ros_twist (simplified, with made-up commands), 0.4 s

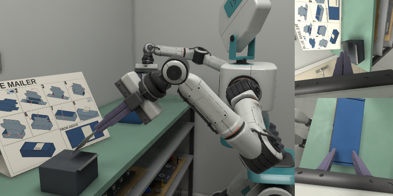R 577 -156 964, -2 34 -94, 100 7 0, 56. L 394 622 1023, 78 5 -62, -62 -4 -79, 0. Base. Camera 20 1237 1249, 35 -91 -20, -93 -36 -1

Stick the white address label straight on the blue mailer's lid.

right_twist: {linear: {x: 0.000, y: 0.000, z: 0.000}, angular: {x: 0.00, y: 0.00, z: 0.00}}
right_gripper: {position: 0.056}
left_twist: {linear: {x: 0.062, y: -0.281, z: 0.003}, angular: {x: 0.00, y: 0.00, z: 0.00}}
left_gripper: {position: 0.000}
cmd_vel: {linear: {x: 0.000, y: 0.000}, angular: {z: 0.000}}
